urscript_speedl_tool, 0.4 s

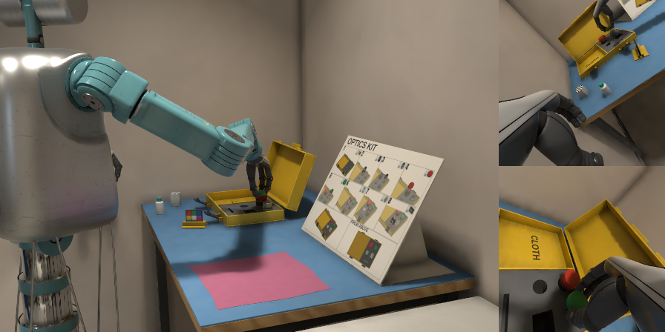R 17 389 1584, -1 100 0, 53 1 85, 27, tips 15 27 124, 21 69 125, 4 69 125. L -481 357 1678, 0 100 0, -87 0 -49, 56, tips 15 -11 124, 21 -82 125, 4 -82 125. Base. Camera 480, -1 19 98, 100 3 0

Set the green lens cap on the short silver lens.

speedl(in_tool([-0.043, 0.019, 0.028, 0.00, 0.00, 0.00]), a=5) # right
rq_move(224) # right
set_thumb([0.000, 0.000, 0.000]) # right
set_index([0.000, 0.000, 0.000]) # right
set_middle([0.000, 0.000, 0.000]) # right
speedl(in_tool([0.000, 0.000, 0.000, 0.00, 0.00, 0.00]), a=5) # left
rq_move(107) # left
set_thumb([0.000, 0.000, 0.000]) # left
set_index([0.000, 0.000, 0.000]) # left
set_middle([0.000, 0.000, 0.000]) # left
set_base([0.000, 0.000, 0.000])
